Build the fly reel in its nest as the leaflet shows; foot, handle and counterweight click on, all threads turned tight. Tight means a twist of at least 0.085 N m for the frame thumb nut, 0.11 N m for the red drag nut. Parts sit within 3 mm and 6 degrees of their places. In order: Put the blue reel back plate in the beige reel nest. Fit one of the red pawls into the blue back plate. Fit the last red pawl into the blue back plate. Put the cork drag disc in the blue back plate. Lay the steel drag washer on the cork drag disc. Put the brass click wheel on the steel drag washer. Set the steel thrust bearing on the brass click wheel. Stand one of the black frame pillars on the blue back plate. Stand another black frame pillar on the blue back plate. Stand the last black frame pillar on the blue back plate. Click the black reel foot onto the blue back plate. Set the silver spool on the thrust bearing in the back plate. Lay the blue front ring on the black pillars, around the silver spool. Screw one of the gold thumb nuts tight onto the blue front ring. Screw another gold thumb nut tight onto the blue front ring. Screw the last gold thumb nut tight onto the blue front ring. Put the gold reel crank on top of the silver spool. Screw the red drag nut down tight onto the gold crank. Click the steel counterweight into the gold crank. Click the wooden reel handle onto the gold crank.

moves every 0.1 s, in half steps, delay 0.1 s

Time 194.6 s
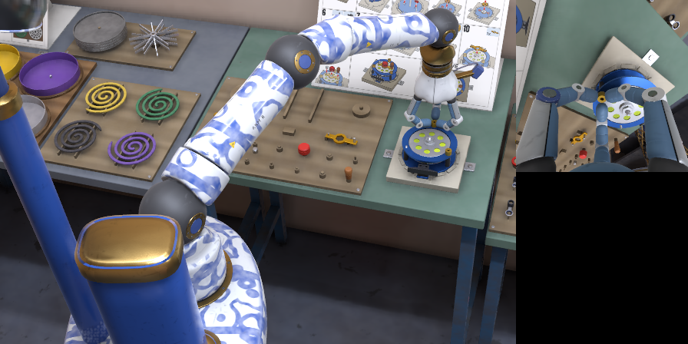C546 R559820582500600500485500401014t500484632i512507632m486508632e489739544

R500500500498380500500t500499501m499501501
R500500500498380500500i501501501
R500500500500378500500
R500498500500380500500
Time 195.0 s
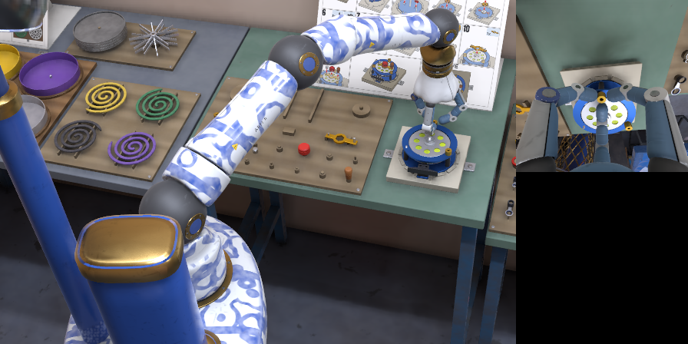C546 R559820582500600499566500425017t500484633i514508632m486508632e491738542

R500498500500380500500
R500500500498378500500
R500500500498378500500
R500500500500380500500
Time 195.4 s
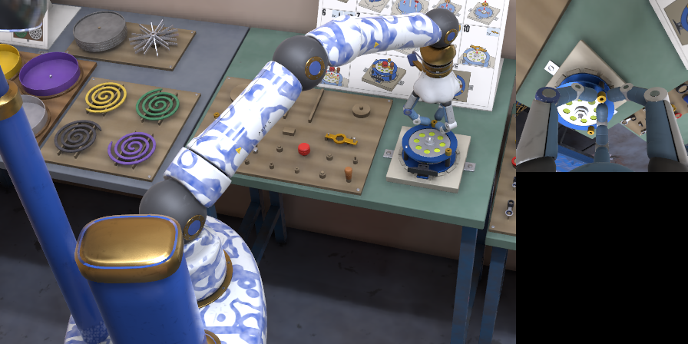C546 R559820583500600500600500503017t500483633i514509633m486508633e492737540

R500500500500380500500
R498498500500378500500
R498498500498380498500
R500500498498380498500
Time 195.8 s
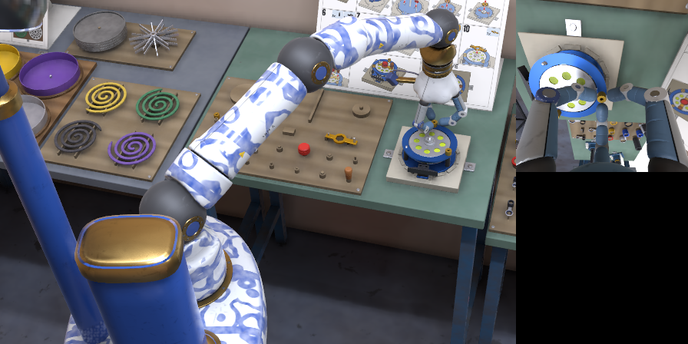C546 R559820583500600500571500571017t500483633i514509633m486508633e494736537

R500500500498378500500
R500500500498378500500
R500500500498380500500
R498500500498380500500
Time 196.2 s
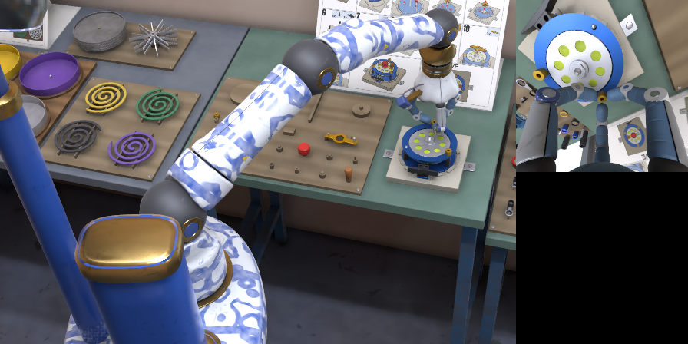C546 R559820583500600500480500598017t500483633i514509633m486508633e497735534

R500500500498380500500
R500500500498378500500
R500500500498378500500
R500500500500380500500
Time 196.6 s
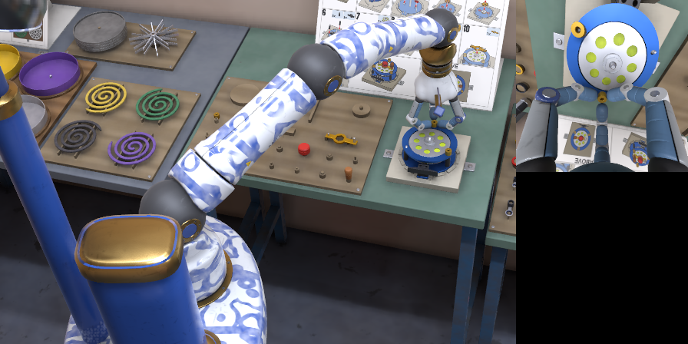C546 R558820583500600500412500548017t500483633i514509633m486508633e499735531

R500498500500380500500
R500498500500384500500t500503500i498498500m502498500
R500500500498402498500t500505500i496497500m504497500
R500500500500428498500t500505500i496497500
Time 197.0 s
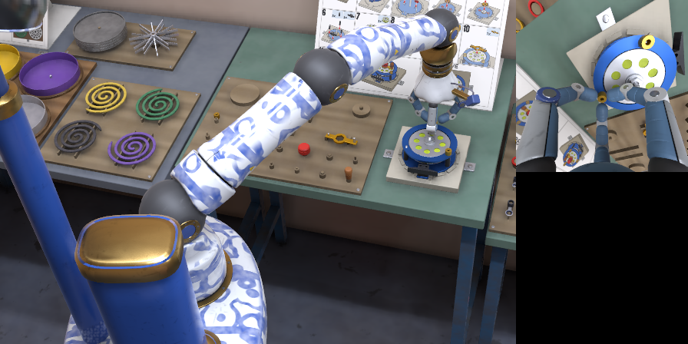C546 R558820583500600500406500466015t500485633i514508633m486508633e501736528

R500498500500462500500t500505500i495497500m505498500
Rt500500499i499499499m501500499
R500500500500498500500t500502498i497498497m504498497
Rt500504496i494496494m507496494
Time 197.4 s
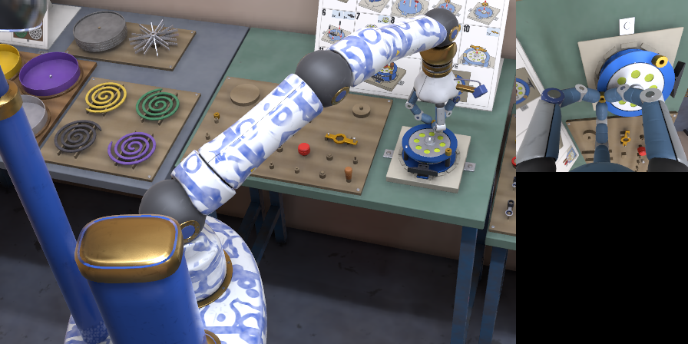C546 R559820583500600500417500445010t500488633i511506633m488506633e502736527

Ri493496494m508496494
R500500500500504500500
R500500500500524500500i495497496m506497496
R500500500500552500500i494496496
R500500500502582500500m507496496
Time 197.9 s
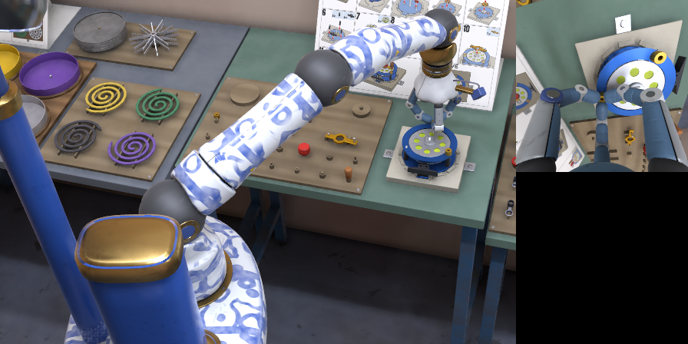C546 R558820583500600500411500455008t500488632i511506632m489506632e502736528

R500500500502606500500
R500500500502620500500
R500500500500620502500
R500500500502620502500
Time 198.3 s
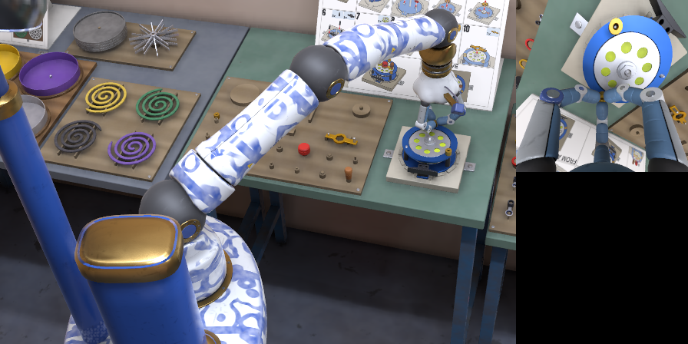C546 R559820583500600500404500529008t500488632i511505632m490506632e500735530

R498500500502620500500
R498500500502622500500
R500500500500620502500
R500500500500620502500
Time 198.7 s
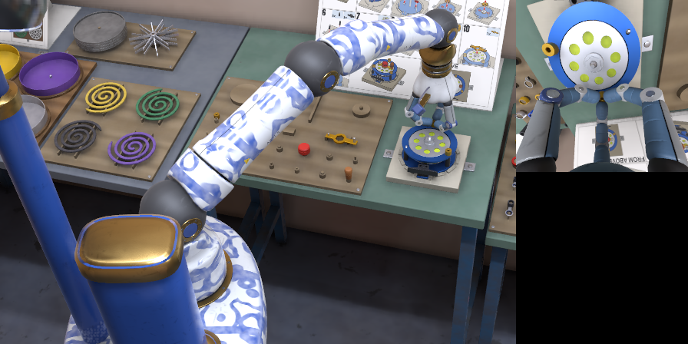C546 R559820583500600500461500592008t500488632i511505632m490506632e498734532

R500500500502620500500
R500500500502622500500
R500500500502620500500
R500500500500622500500
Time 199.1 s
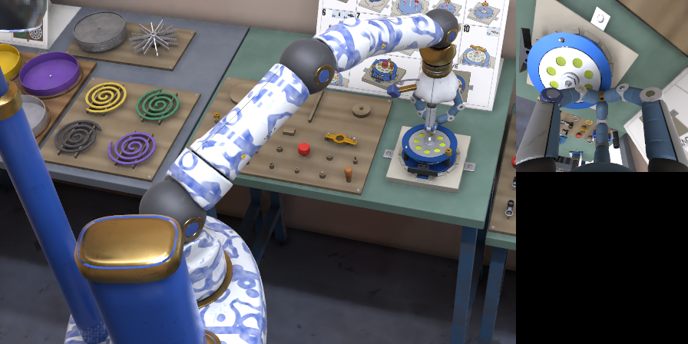C546 R559820582500600500545500589008t500488632i511505632m490506632e496735535

R500500500500620500500i492498495m505496495
R500500500502622502500
R500500500502620500500
R500500500502620500500
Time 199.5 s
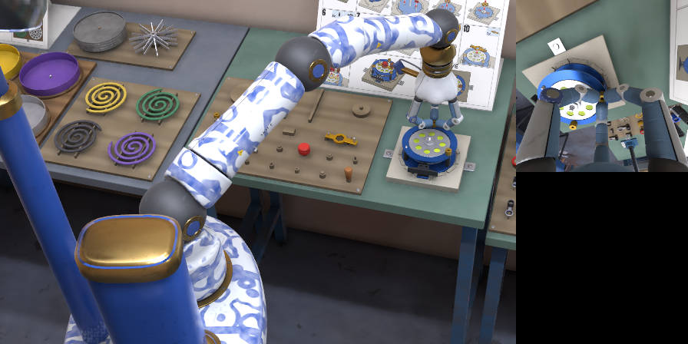C546 R559820582500600500597500523008t500488632i511505632m490506632e494736538

R500500500502620500500
R500500500502620500500
R500500500500622500500
R500500500500622502500
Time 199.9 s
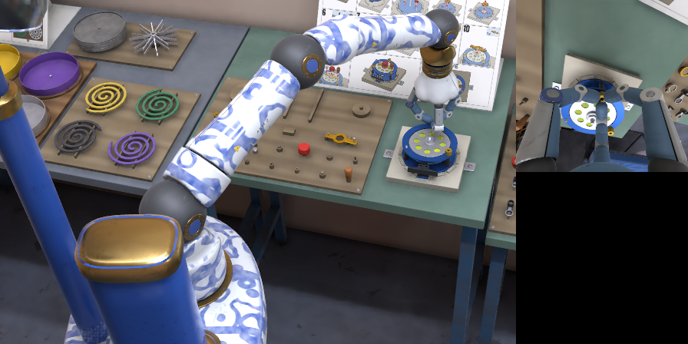C546 R559820582500600500580500440008t500488632i511505632m489506632e492737540

R500500500500620500500
R500500500500620500500
R500500500502620500500
R500500500502620500500
